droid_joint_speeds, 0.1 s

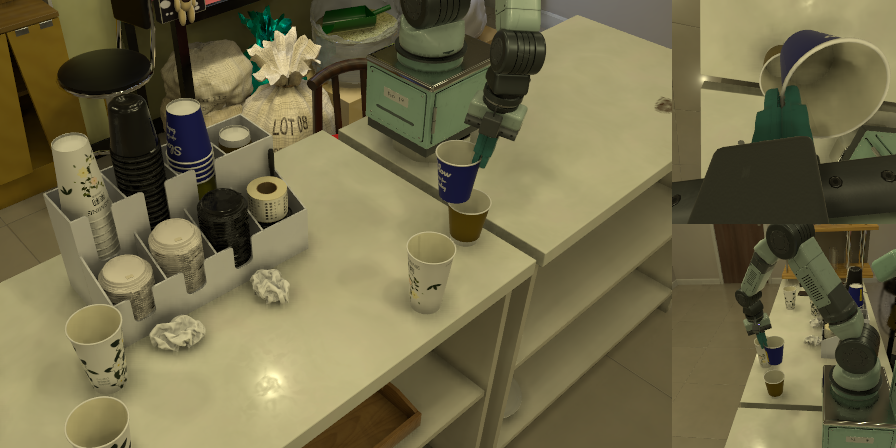R joints 14 27 -19 116 2 42 33, 336 -254 237, -13 -7 -99, -90 -40 15, 4. Camera 1023 -1234 1032, -58 52 -63, 67 74 0

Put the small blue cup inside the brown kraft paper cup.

[-0.19, 0.10, 0.01, 0.12, 0.15, -0.11, 0.43, 1.00]
